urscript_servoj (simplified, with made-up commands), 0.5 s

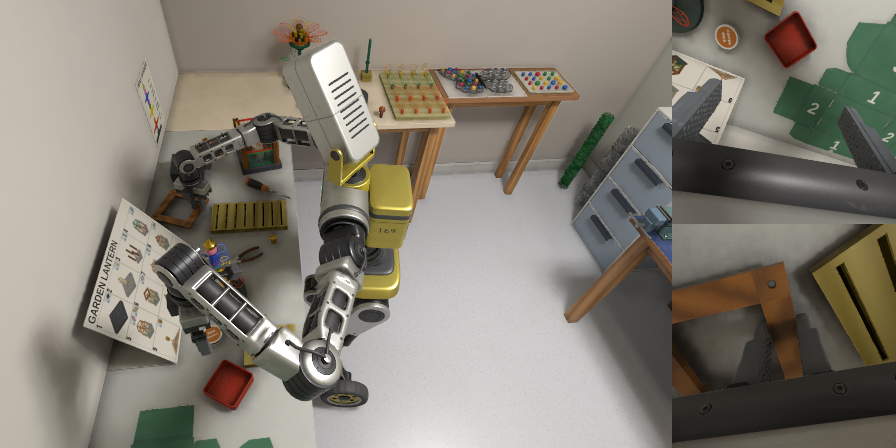R joints 75 28 -86 62 80 -81 -43, 559 -204 834, 0 0 -100, -97 22 0, 24. L joints 143 79 -113 107 -71 115 -130, 335 396 1139, 0 0 -100, -33 94 0, 110. Torso joints 407. Base. Camera 87 781 1925, -2 -65 -76, -100 -4 5
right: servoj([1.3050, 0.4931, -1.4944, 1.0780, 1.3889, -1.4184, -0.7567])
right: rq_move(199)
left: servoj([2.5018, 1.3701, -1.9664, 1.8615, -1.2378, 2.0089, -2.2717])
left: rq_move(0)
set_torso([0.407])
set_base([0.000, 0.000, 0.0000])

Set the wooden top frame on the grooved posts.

right: servoj([1.4523, 0.6220, -1.4195, 1.2430, 1.4533, -1.6188, -0.4956])
right: rq_move(221)
left: servoj([2.5025, 1.3693, -1.9660, 1.8607, -1.2372, 2.0096, -2.2717])
set_base([0.000, 0.000, -0.0003])
